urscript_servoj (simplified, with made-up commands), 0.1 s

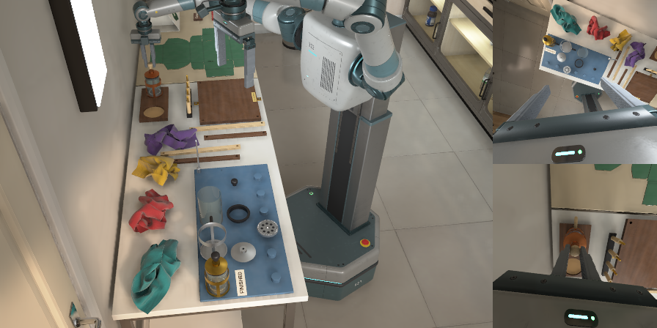R joints 73 83 -78 67 -90 84 -74, 467 -787 179, 0 0 -100, -84 54 0, 25. L joints 147 17 -127 70 -36 99 -141, 583 142 647, 0 0 -100, 0 -100 0, 128. Torso joints 734. Base. Camera 1216 1159 1377, -41 -62 -67, -83 56 -1
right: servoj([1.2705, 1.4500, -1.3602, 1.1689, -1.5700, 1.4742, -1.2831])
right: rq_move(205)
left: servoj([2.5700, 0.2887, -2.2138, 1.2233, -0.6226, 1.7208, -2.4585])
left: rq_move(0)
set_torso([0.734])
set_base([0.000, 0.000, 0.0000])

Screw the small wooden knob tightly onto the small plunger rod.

right: servoj([1.2500, 1.4466, -1.3467, 1.1598, -1.5685, 1.4684, -0.6351])
right: rq_move(224)
left: servoj([2.5691, 0.2861, -2.2135, 1.2192, -0.6221, 1.7226, -2.4590])
set_base([0.000, 0.000, -0.0003])
